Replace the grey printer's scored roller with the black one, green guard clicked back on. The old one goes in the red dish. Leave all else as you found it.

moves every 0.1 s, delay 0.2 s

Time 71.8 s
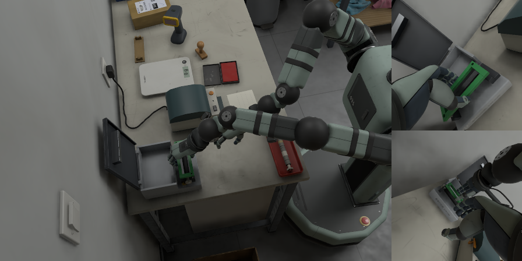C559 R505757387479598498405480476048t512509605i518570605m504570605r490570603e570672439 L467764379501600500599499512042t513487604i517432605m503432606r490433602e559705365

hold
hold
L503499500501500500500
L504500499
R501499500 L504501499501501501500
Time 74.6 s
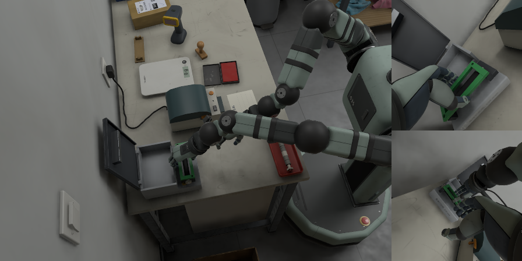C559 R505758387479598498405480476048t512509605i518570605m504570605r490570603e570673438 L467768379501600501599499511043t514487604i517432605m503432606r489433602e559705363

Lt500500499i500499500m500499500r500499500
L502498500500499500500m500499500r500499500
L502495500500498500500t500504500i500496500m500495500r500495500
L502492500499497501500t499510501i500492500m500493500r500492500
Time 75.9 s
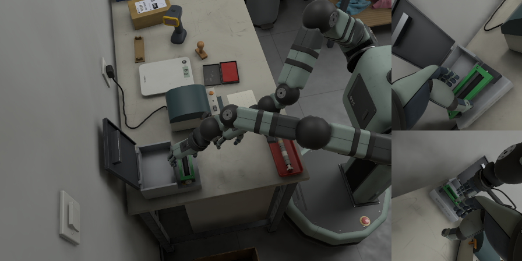C559 R505758387479598498405480476048t512509605i518570605m504570605r490570603e570673438 L467763379500600500599500516056t513495605i517426605m503427606r489426602e560703365

Lt500490500i500510500m500510500r500510500
L503499499t500490500i500511500m500506500r500505500
Lt500497500i500505500m500506500r500505500
Lt500497500i500505500r500504500
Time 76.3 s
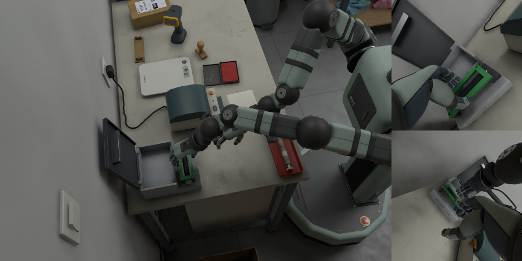C559 R505757387479598498405480476048t512509605i518570605m504570605r490570603e570673438 L468764379500600500599500516037t513485605i517436606m503436606r489436602e560703364

L503499500499500499500m500502499
Lt501486497i500509498m500504498
L502500500500500500500t500498500i500501500m500501500
hold
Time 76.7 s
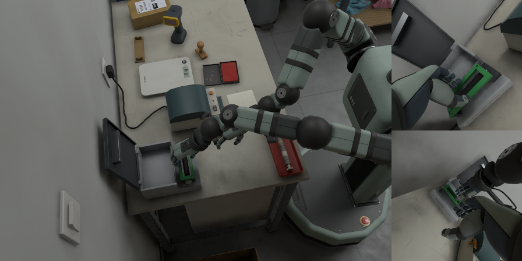C559 R505757387479598498405480476048t512509605i518570605m504570605r490570603e570673438 L468763379501600499599499516027t513480604i517442605m503440605r489439602e560703365

L502502500
L502504500
L502506500
L502508500
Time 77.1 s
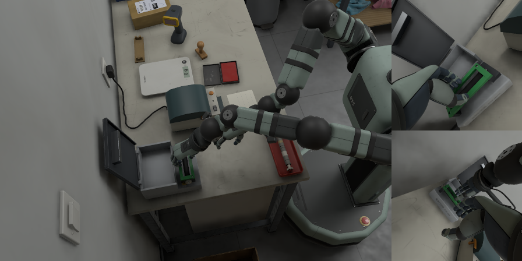C559 R505757387479598498405480476048t512509605i518570605m504570605r490570603e570673438 L468765379500600500599500516028t513481605i517441605m503440605r489439602e560703364

L503510500i500499500
L503512500
L503514500i500498500
L503515500
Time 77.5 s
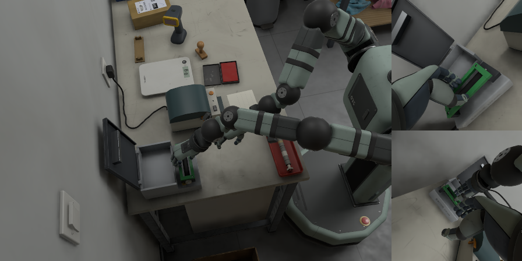C559 R505757387479598498405479476048t512509605i518570605m504570605r490570603e570673438 L468765379498600500599502516027t513481605i517442605m503441605r489439602e560704364

L503515500
Li500497501m500498501
hold
Lt500499500i500496501
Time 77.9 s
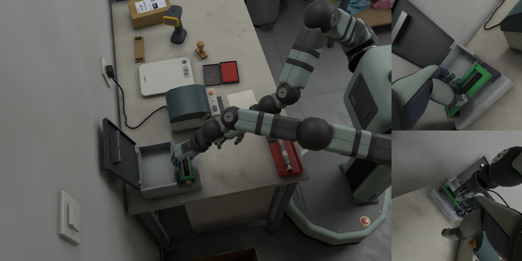C559 R505757387479598498405479476048t512509605i518570605m504570605r490570603e570673438 L468765379498600500599502516027t513481605i517442604m503441604r489439602e559704364

L504512500t500502500i501494502m501495502r500498500
L504497500500500498500t500506500i501489501m501491501r500495500
L504480498500500499500t500511500i500484501m501486501r500492500
L509464493499500501500t500512500i500483499m500485500r500490500
L519455489t500511500i500490500r500489500
L526456485t500510500i500494500m499493500r500489500
